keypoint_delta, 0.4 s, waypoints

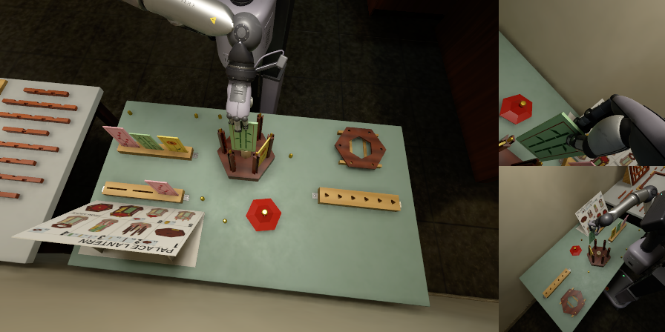R -10 492 299, 0 100 -4, -17 -4 -98, 0, tips 12 31 105, 20 42 106, 5 43 105, -8 36 47. Base. Camera 865, 1 93 36, 100 -1 0

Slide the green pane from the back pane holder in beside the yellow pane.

R499504495500501505500501505t501512496i498493498m500496498r500499501 B500500500
